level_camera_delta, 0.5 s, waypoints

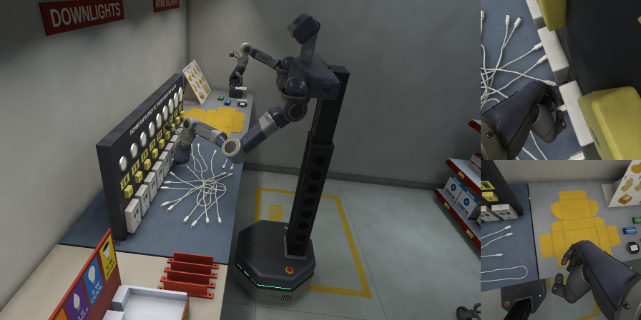R 23 547 1790, 23 82 -53, -65 53 54, 10, tips 17 29 106, 18 65 108, 6 43 75, -10 41 66, -21 39 59. L -276 813 1331, -34 79 52, 5 -53 84, 0, tips 15 -37 105, 18 -58 108, 7 -45 63, -10 -43 56, -22 -42 51. Base. Camera 850, 4 50 86, 100 -8 0

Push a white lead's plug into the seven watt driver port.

R499501501500500500499t500501500i499500500m500500500r499500500l500500500 L495497502500501502501t505483488i505520486m500500500r500500500l501501501 B500500500
